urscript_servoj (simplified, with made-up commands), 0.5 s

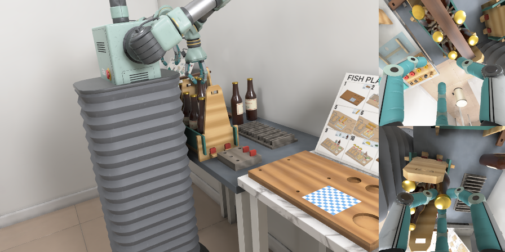R joints 119 9 -110 128 -100 71 -67, 331 8 287, 7 4 -100, 94 -35 5, 21, tips 0 -18 145, 16 9 146, -17 10 146. L joints 105 70 -85 130 -116 124 -71, 347 319 348, 0 -3 -100, 0 -100 3, 63, tips 0 39 147, 34 -20 147, -34 -20 147. Torso joints 496. Base. Camera -294 -1220 538, 39 87 -31, 89 -44 -11
right: servoj([2.0823, 0.1583, -1.9278, 2.2321, -1.7376, 1.2453, -1.1735])
right: rq_move(217)
right: set_thumb([0.000, -0.018, 0.145])
right: set_index([0.016, 0.009, 0.146])
right: set_middle([-0.017, 0.010, 0.146])
left: servoj([1.8372, 1.2184, -1.4841, 2.2659, -2.0281, 2.1664, -1.2442])
left: rq_move(143)
left: set_thumb([0.000, 0.039, 0.147])
left: set_index([0.034, -0.020, 0.147])
left: set_middle([-0.034, -0.020, 0.147])
set_torso([0.496])
set_base([0.000, 0.000, 0.0000])

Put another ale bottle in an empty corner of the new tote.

right: servoj([1.9862, 0.1221, -2.0130, 2.2463, -1.8902, 1.1964, -1.0622])
right: rq_move(223)
right: set_thumb([0.000, 0.008, 0.129])
right: set_index([-0.019, -0.009, 0.118])
right: set_middle([0.019, -0.011, 0.117])
left: servoj([1.8376, 1.2193, -1.4834, 2.2680, -2.0275, 2.1665, -1.2430])
left: set_thumb([0.000, 0.040, 0.146])
left: set_index([0.035, -0.020, 0.147])
left: set_middle([-0.035, -0.020, 0.147])
set_base([0.000, 0.000, -0.0002])
